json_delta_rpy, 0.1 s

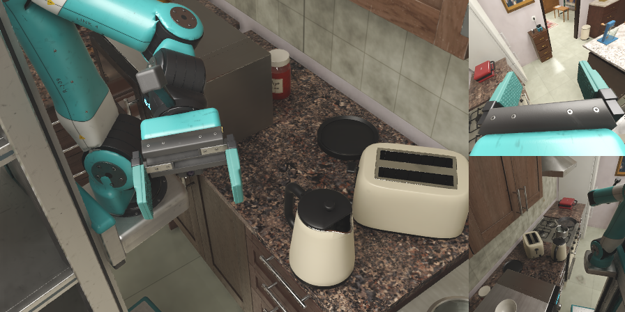R 156 -440 571, -56 -81 -17, -82 58 -4, 94. Camera -61 -791 1014, 46 56 -69, 72 -69 -8

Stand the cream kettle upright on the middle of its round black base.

{"arm": {"position": {"x": 7.3, "y": 3.6, "z": -7.1}, "rotation": {"roll": -0.1, "pitch": -3.4, "yaw": -1.7}}}
